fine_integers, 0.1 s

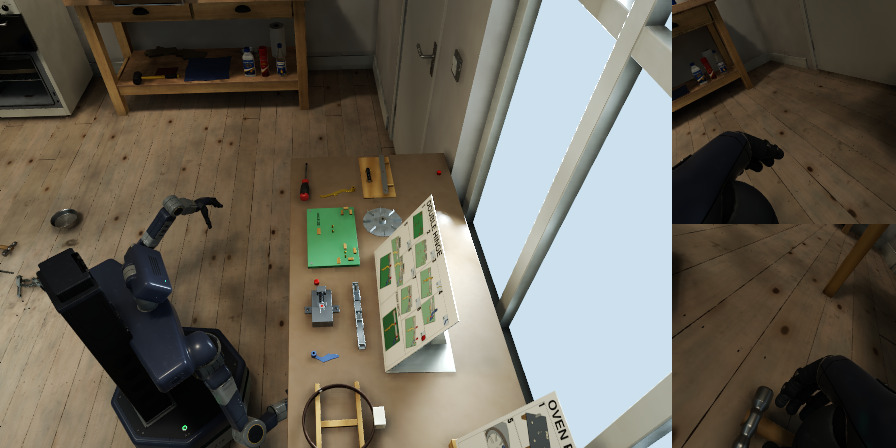R 392 -315 106, -15 7 -99, 61 79 -3, 35, tips 15 22 124, 21 71 125, 4 72 125, -13 72 121, -28 74 109. L 486 419 538, 28 -21 -93, -82 -56 -12, 96, tips 15 12 123, 21 -106 124, 4 -106 125, -13 -107 122, -28 -104 102. Base. Camera -76 -1038 2077, 45 51 -74, 75 -66 0
39161,-31483,10582,-9629,-28204,-296,3472,1514,2200,12433,2089,7149,12530,444,7194,12541,-1256,7225,12146,-2766,7431,10919,48612,41879,53782,26752,-14400,5507,9600,1503,1196,12309,2112,-10564,12424,398,-10617,12530,-1256,-10691,12154,-2815,-10436,10223,0,0,0

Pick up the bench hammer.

39170,-32714,9634,-9678,-28159,-21,3470,1529,2206,12434,2169,7180,12592,446,7198,12538,-1255,7245,12133,-2778,7345,10891,48600,41891,53770,26753,-14405,5524,9600,1502,1196,12309,2112,-10563,12425,398,-10616,12531,-1257,-10692,12153,-2815,-10435,10223,3,2,1
